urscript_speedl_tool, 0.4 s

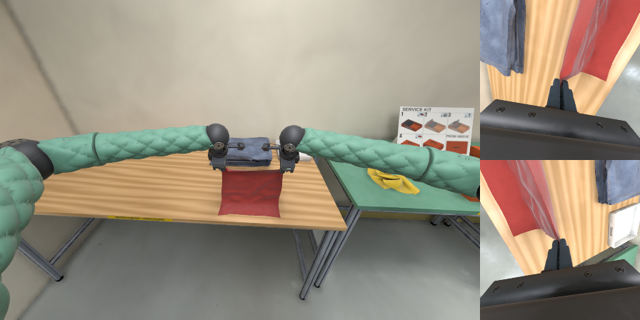R 181 465 627, 3 92 40, 6 -40 91, 2. L -76 464 643, 2 91 41, -5 41 -91, 4. Base. Head 3 33. Camera 1455, 0 55 83, 100 0 0

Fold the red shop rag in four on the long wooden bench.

speedl(in_tool([0.000, 0.036, 0.098, -0.05, -0.01, 0.00]), a=5) # right
rq_move(255) # right
speedl(in_tool([0.000, -0.035, 0.098, 0.05, 0.00, 0.00]), a=5) # left
rq_move(255) # left
set_base([0.000, 0.000, 0.000])
set_head([0.00, 0.00])
